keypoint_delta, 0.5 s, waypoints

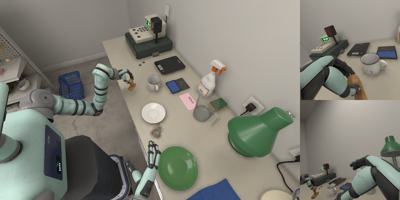R -40 447 107, -34 38 86, 76 -43 48, 81, tips 13 -10 103, 18 89 104, 3 90 105. L -132 609 583, 45 89 -6, -31 10 -94, 24, tips 12 -19 104, 18 -55 106, 3 -56 105. Camera 757, -2 82 58, 100 2 0

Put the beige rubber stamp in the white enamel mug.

R500500499 L593478545505499514496502487t501488497i500508498m500504499
